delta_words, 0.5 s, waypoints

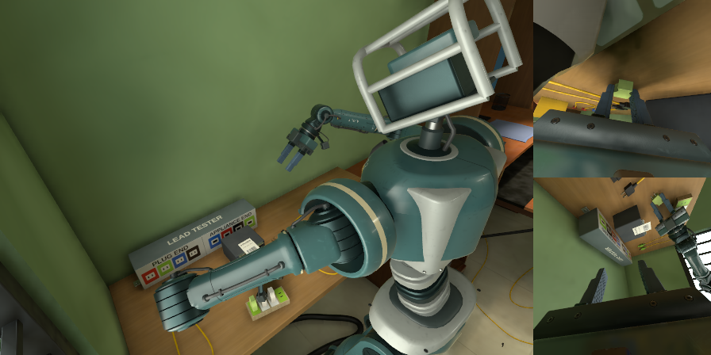R 20 514 878, -65 71 -29, 42 1 -91, 54. L -39 799 673, 27 74 62, -92 0 40, 28. Base. Camera 814, -5 54 84, 100 9 0

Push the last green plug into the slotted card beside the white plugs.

R right 0 L right 1 up 21 near 2 tipnear 2 cw 1 tipleft 1 close 28 B500500500
